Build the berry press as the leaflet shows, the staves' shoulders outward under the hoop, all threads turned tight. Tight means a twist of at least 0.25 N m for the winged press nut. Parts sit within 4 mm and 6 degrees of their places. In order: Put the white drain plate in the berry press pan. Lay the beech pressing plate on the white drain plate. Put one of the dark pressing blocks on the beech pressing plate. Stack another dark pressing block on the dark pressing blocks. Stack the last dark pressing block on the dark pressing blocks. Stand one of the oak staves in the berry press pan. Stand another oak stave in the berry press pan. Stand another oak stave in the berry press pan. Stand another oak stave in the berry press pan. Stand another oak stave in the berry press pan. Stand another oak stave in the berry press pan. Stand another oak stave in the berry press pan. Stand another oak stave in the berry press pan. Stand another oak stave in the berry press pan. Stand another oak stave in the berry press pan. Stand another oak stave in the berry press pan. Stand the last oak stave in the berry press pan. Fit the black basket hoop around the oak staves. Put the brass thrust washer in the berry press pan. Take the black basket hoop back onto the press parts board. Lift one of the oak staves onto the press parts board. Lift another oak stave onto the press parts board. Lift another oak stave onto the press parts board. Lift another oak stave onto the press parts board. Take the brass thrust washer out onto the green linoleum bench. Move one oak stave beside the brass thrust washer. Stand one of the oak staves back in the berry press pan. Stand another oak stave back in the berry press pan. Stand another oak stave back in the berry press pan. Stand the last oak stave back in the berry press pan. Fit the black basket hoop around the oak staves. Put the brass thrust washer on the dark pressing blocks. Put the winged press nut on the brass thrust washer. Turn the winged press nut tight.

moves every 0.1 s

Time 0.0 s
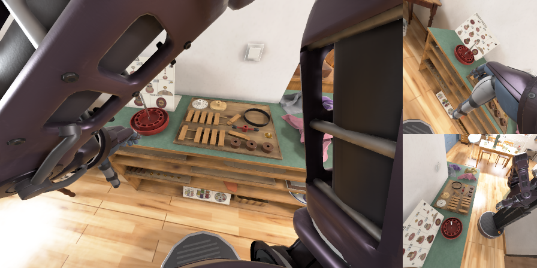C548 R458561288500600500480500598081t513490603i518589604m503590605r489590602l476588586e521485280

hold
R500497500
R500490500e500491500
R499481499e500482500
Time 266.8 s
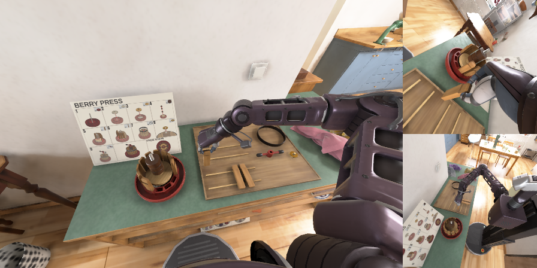C548 R503601321497599514402500479011t514522604i513555605m506537554r492535549l482535544e589542302

R442495457500501501500
R439496463
R436496469499501502500
R435496472
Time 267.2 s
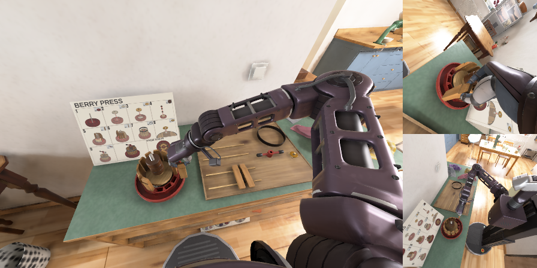C548 R480599307496599514402499480012t513522604i513555606m506537553r492535547l482536543e570537313

R440499477
R449502481500501501500
R462506486e459507509
R475508491
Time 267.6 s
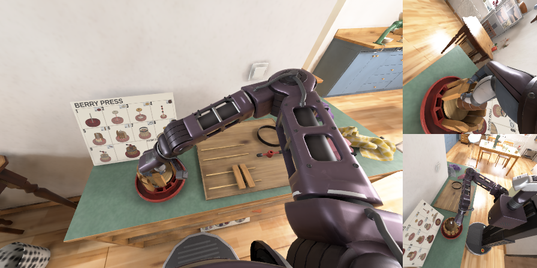C548 R462601300495599514402498480011t513522604i513555606m506537553r492535547l482536543e550539319

R487509496
R494507498
R498504500
hold
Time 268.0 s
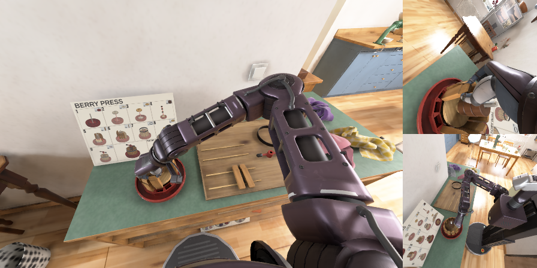C548 R460603299495599514402498480011t513523604i513555606m506537553r492535547l482536543e545542320

hold
hold
R499500498
R499501496500501500500
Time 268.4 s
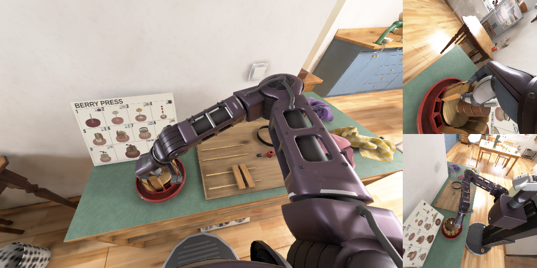C548 R460604299495599514402498481010t513523604i513554605m506537553r492535547l482536543e545542320

R498502495
R498503495
R498503495t502511497r500501499
R499504497
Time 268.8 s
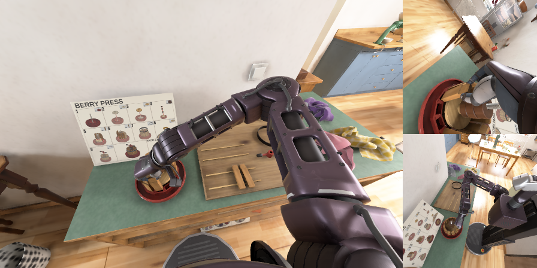C548 R460605298495599514402498481010t513523604i513554605m506537553r492536547l482536543e545543320

R499505498
R499506499
R499505500
R499505501499501500500
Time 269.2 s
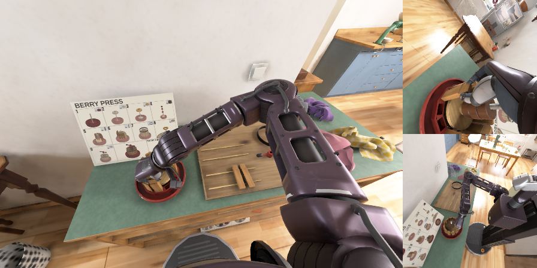C548 R460607298495599514402498481011t514522604i513554606m506537553r492536547l482536543e544545320

R499505502498501500500
R500505502497500500500
R500505502497500500500
R499505502497500500500
